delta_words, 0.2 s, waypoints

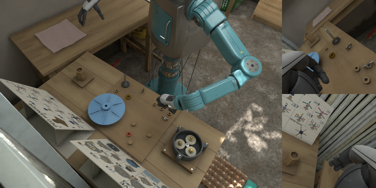R -260 662 973, 0 100 0, -88 0 -47, 96, tips 15 -12 123, 21 106 124, 4 106 125. L 129 841 517, -4 100 3, 81 5 -58, 16, tips 17 -25 106, 17 -68 108, 7 -44 74. Camera 973, 1 81 58, 100 -1 0

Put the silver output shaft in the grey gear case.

R right 0 tipaway 0 L left 36 up 1 away 40 tipaway 1 ccw 1t500500500i500500500m500500500
